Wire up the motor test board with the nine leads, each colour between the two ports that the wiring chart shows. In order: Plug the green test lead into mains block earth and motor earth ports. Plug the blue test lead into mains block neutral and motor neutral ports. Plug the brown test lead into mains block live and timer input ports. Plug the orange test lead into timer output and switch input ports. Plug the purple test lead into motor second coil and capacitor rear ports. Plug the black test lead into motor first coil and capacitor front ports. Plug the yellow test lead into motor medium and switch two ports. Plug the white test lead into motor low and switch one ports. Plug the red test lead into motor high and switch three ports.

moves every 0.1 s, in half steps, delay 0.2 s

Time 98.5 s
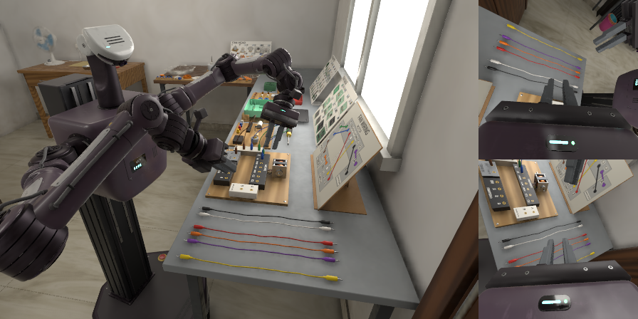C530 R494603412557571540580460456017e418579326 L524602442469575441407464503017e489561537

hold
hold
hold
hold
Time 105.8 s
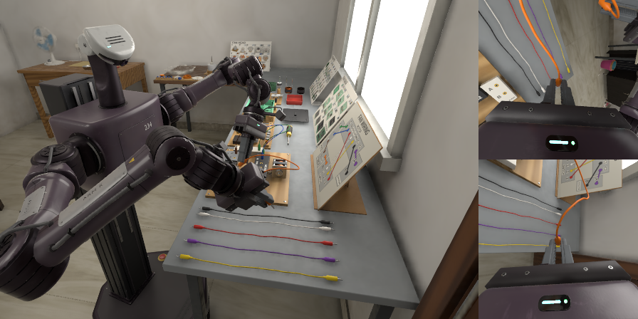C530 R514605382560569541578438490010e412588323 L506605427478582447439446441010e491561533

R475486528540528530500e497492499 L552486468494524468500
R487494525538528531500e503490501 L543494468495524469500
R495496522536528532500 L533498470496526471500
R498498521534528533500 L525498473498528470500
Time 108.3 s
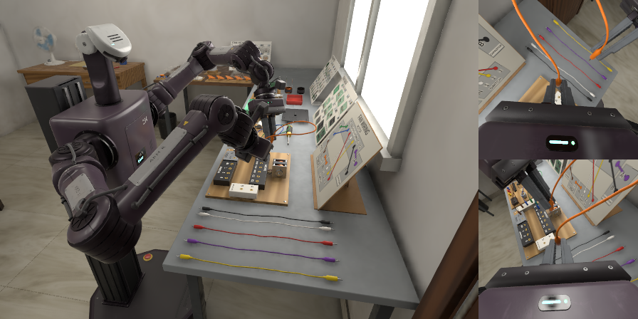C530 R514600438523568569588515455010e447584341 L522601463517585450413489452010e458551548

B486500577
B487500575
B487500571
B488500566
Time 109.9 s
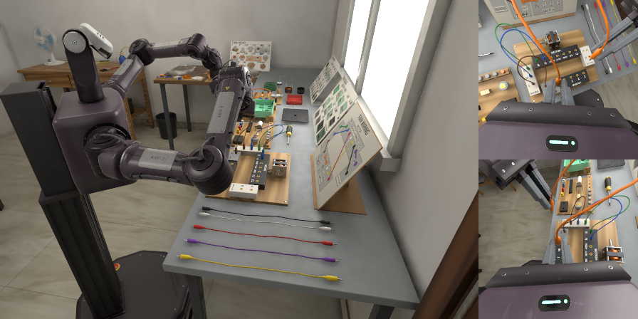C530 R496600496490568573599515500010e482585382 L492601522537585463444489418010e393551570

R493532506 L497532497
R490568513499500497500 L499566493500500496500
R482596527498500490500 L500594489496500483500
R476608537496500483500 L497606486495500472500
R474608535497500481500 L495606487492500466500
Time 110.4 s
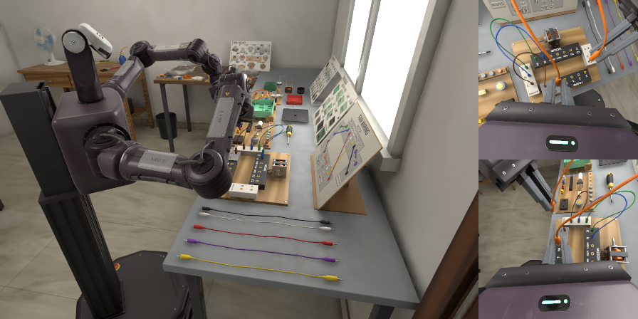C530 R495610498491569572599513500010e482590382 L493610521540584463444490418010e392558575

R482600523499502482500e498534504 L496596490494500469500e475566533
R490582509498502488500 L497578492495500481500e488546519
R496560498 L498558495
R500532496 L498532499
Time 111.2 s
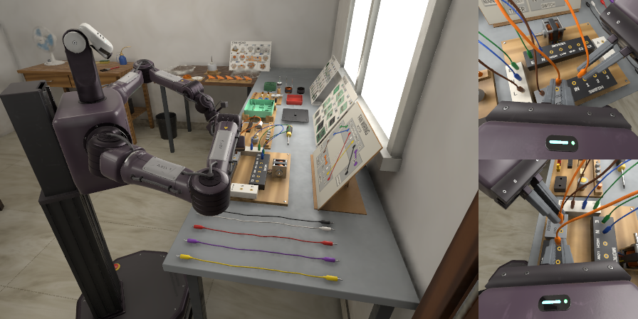C530 R490640505501571570600500499010e481600382 L492639519558571459443499418010e387573582

hold
hold
hold
R498518499 L498516499
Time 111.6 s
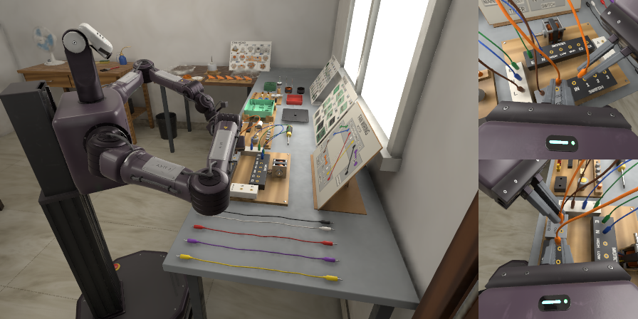C530 R490640505501571570600500499010e481600383 L493639519558571459443499418010e387573582

R498536499 L498534499
R498536499502498501500 L499536497500502500500
R498526499 L499526497
R499518497 L498516499
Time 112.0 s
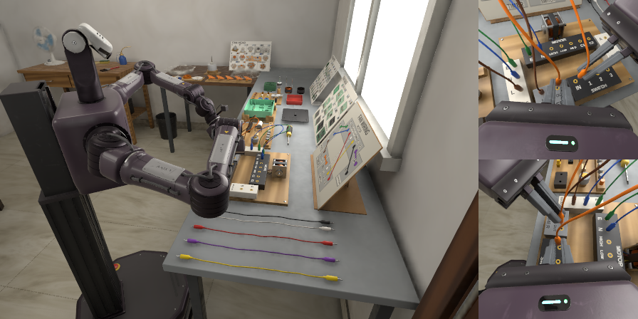C530 R490645505500571571600500500010e481602382 L493645519557571459442499419010e388576582

R499512497 L498510499
R498510499 L498510499
R498510499 L498512499
R498510499 L497512501
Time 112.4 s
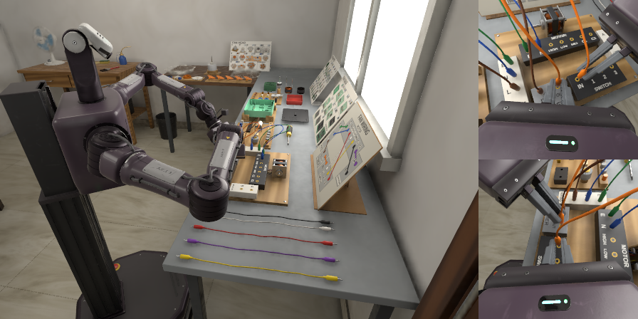C530 R490649505500571571600500500010e480604382 L493648518557571459442500419010e389577582

R498510499 L497514501
L498510499
hold
R498504499
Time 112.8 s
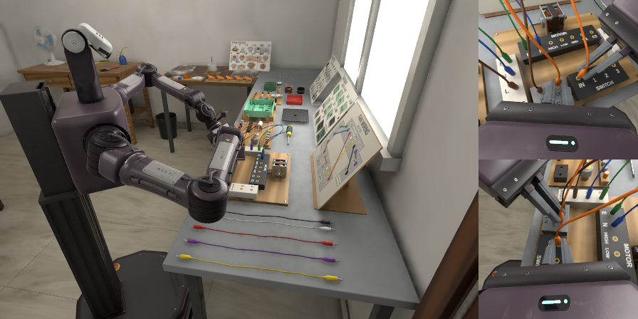C530 R490651505500570571600500500010e480605381 L493650519558571459442500419010e389578583

hold
L498502499
R498508499 L498508499
R498514499 L498514499
R498518499 L498518499
R498520499 L498522499
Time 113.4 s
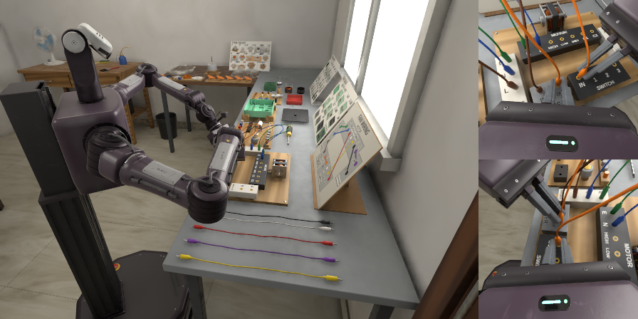C530 R490651505500570571600500500010e480605381 L493650519558570459442500419010e389579583

R497522501 L498526499
R497524501 L498528499501500503500
R497520501
hold
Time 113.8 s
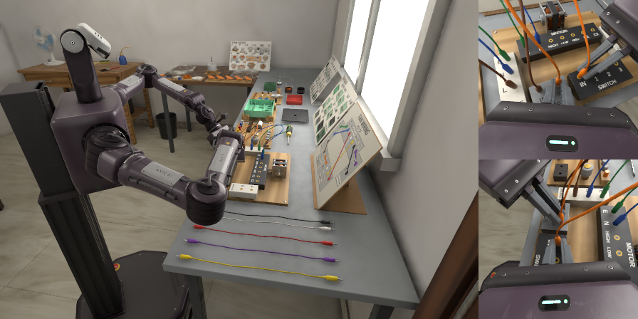C530 R490653505500570572600500500010e480606381 L493652519559569458442500419010e389580583

L498522499
hold
R498516499 L498520499
R498506499 L498508499
R498496499 L498496499
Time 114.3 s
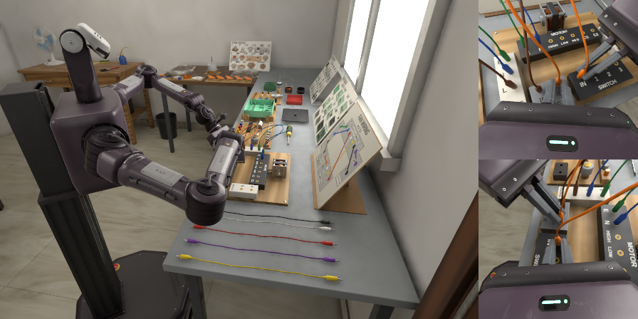C530 R490653505500569572600500500010e480606381 L493652518559569458442501419010e389580583

R498494499 L498494499
hold
hold
hold
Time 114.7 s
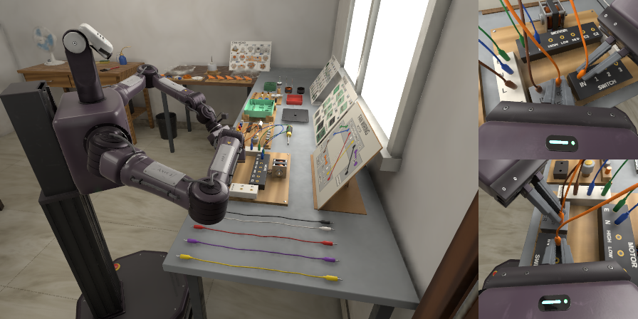C530 R490653505499571571600501500010e480606382 L493652518557571459442500419010e390579583

hold
R498498499 L498498499
R498502499501500498510 L498500499500500500510
R498502499501500498507 L498502499500500500507e505496498
Le505496498
hold
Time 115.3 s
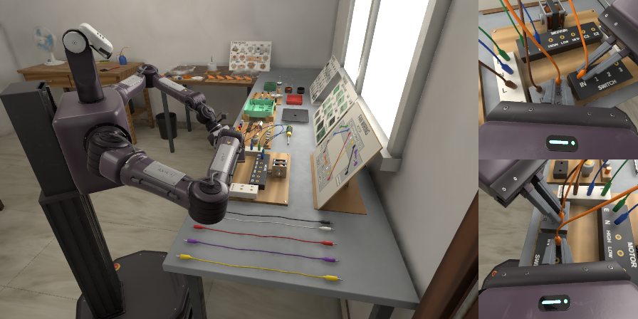C530 R490653505500571571600500500010e480606381 L493652518557571459442500419010e390579582

hold
hold
R497496497 L496498500
R497484481 L490490504
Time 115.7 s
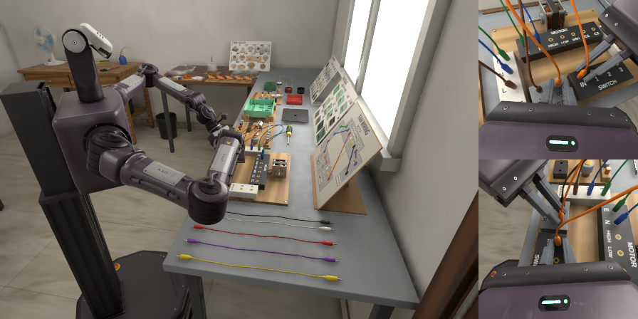C530 R490653505500571571600500500017e480606381 L493652518557571459442500419017e390578582

R498464464 L483478510
R497436446 L473458517
R497416436e479456448 L468440519
R497400436 L470420520
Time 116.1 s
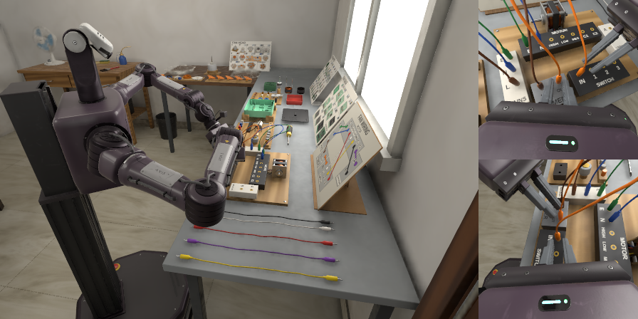C530 R490646498500571571600500500017e478602375 L489647521557571459442500419017e385577584

R497392445501498498500 L475402518499500502500
R498394464498492488500 L485388511493498510500e481460494
R499398482497484475500 L492382503490496519500e504450484
R498406495496476464500 L499386502486494529500e525446478
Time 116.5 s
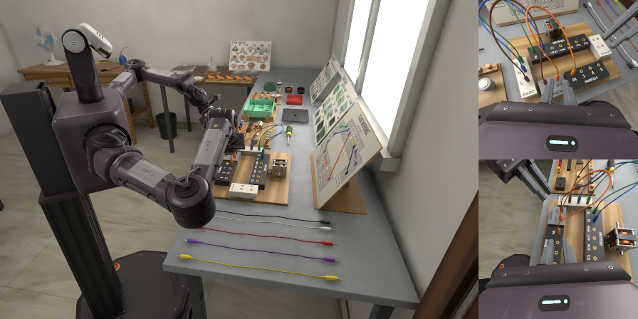C530 R490623486502571571600495502017e473592366 L484626525556571458443496418017e376571584

R498416499494472456500 L500396500483494534500
R498438499493474460500 L499420497484492532500
R498462499494480467500 L497448497488492528500
R497482501497488481500 L499476497494496515500
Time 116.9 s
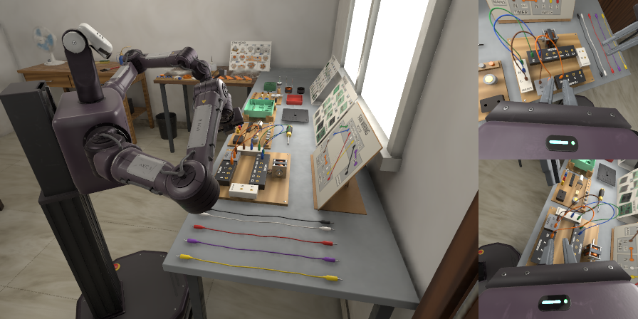C530 R490605485509571569592467521017e475585370 L484605525541577452450475417017e381561580

L499492497498500504500
hold
R498498499
hold
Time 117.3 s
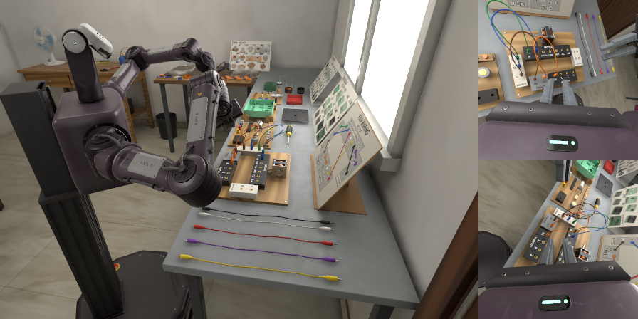C530 R490603485511572569588460527017e476584370 L484602525537578450454469417017e383559578

B501500494
B503499484
B505498473
L501500498 B506496463
B508495453
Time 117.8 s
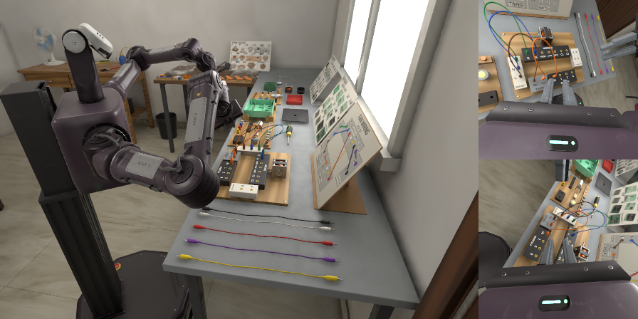C530 R492603482514572568589460524017e473584366 L487602521535578449451469419017e390559577

B510495445
B511495438
B511494432
B512493427
